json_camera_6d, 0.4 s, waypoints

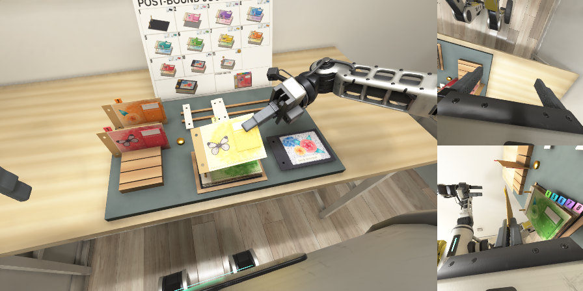R 65 -42 433, -83 55 -5, 11 25 96, 4. L -324 74 253, 0 58 81, -96 21 -15, 110. Base. Head -15 54. Camera 1248, 0 -58 -81
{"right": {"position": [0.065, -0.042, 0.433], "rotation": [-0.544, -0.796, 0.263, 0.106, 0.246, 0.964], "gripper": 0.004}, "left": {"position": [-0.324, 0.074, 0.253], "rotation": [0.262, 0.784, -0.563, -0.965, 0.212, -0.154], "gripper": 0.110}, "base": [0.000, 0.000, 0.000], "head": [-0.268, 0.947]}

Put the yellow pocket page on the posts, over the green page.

{"right": {"position": [0.069, -0.031, 0.463], "rotation": [-0.521, -0.650, 0.553, 0.215, 0.527, 0.822], "gripper": 0.000}, "left": {"position": [-0.323, 0.074, 0.253], "rotation": [0.267, 0.782, -0.563, -0.964, 0.224, -0.146], "gripper": 0.110}, "base": [0.000, 0.000, 0.000], "head": [-0.265, 0.947]}
